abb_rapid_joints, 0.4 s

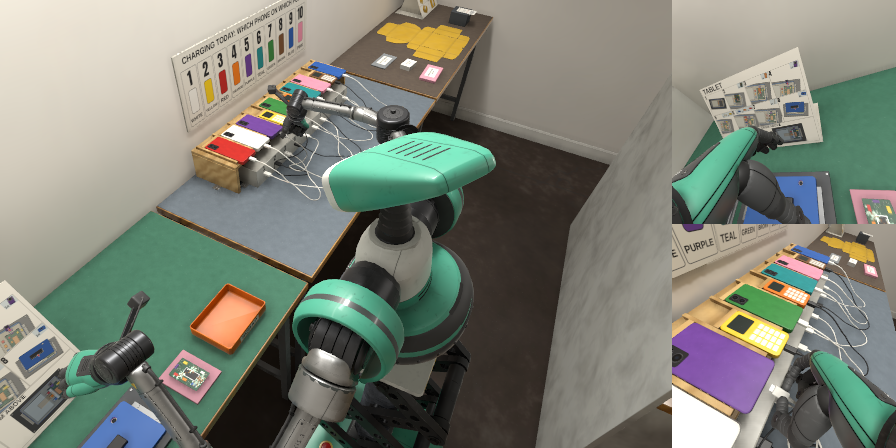R joints 100 60 -99 62 68 -68 105, 637 -531 114, 34 24 -91, 5 -97 -23, 2, tips 18 35 106, 19 57 107, 6 45 62, -10 43 56, -22 42 50. L joints 6 54 33 124 53 -96 36, 436 428 203, 7 -16 -98, -91 -42 0, 96, tips 15 12 123, 21 -106 124, 4 -106 125, -13 -107 122, -28 -104 102. Torso joints 228. Base. Camera -68 575 1014, 27 -64 -72, -89 -45 6
T_ROB_R: MoveAbsJ [99.9,59.6,-99.1,62.2,68.2,-67.6,104.9], vmax, fine, tool0;
T_ROB_R: g_MoveTo 1.5;
T_ROB_R: Set_thumb [18.4,34.6,106.0];
T_ROB_R: Set_index [19.3,57.3,107.4];
T_ROB_R: Set_middle [6.5,45.0,62.3];
T_ROB_R: Set_ring [-9.9,43.1,55.7];
T_ROB_R: Set_little [-22.1,42.0,50.2];
T_ROB_L: MoveAbsJ [5.6,53.7,32.7,124.3,53.3,-96.0,36.3], vmax, fine, tool0;
T_ROB_L: g_MoveTo 96.0;
T_ROB_L: Set_thumb [15.1,12.0,123.1];
T_ROB_L: Set_index [21.1,-105.7,124.2];
T_ROB_L: Set_middle [4.0,-106.2,125.3];
T_ROB_L: Set_ring [-12.5,-106.9,121.5];
T_ROB_L: Set_little [-28.1,-104.4,102.2];
Set_torso [227.9];
Set_base [0.0,0.0,0.0];

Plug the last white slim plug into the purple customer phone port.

T_ROB_R: MoveAbsJ [99.5,59.8,-97.7,60.2,71.8,-66.5,97.8], vmax, fine, tool0;
T_ROB_R: g_MoveTo 0.0;
T_ROB_R: Set_thumb [20.4,43.2,100.9];
T_ROB_R: Set_index [19.0,52.0,105.0];
T_ROB_R: Set_middle [6.5,45.0,62.2];
T_ROB_R: Set_ring [-10.0,43.3,55.6];
T_ROB_R: Set_little [-21.8,42.0,50.1];
